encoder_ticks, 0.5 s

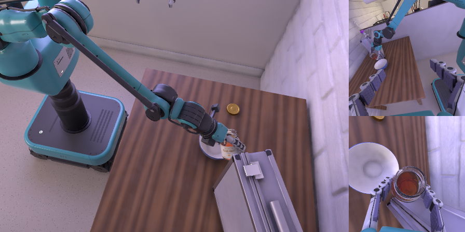R joints 13 66 124 19 52 89, 875 -306 146, 65 12 -75, 73 -36 58, 67. L joints 19 23 135 64 105 79, 489 102 362, 3 -90 -43, -100 -1 -5, 116. Torso joints 192. Camera 697 -763 1005, -5 52 -85, 98 19 7
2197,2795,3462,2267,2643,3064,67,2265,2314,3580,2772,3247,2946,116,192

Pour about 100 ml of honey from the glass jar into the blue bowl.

2197,2799,3519,2324,2570,2817,58,2265,2314,3581,2772,3247,2946,116,192
